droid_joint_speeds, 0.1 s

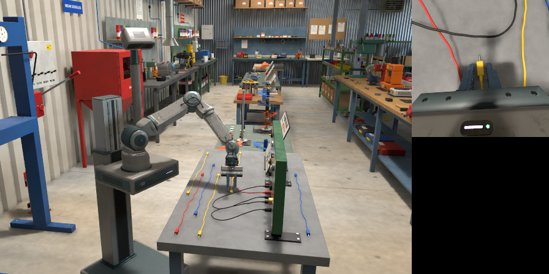R joints -76 62 -51 103 16 35 87, 521 218 16, 31 -48 -82, -84 -54 0, 22. Torso joints 511. Base. Camera 1415 -1191 773, -58 77 -28, 80 60 0

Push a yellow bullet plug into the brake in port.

[0.00, 0.01, 0.00, -0.02, 0.00, 0.00, 0.01, 1.00, 0.000, 0.000, 0.000, 0.00]
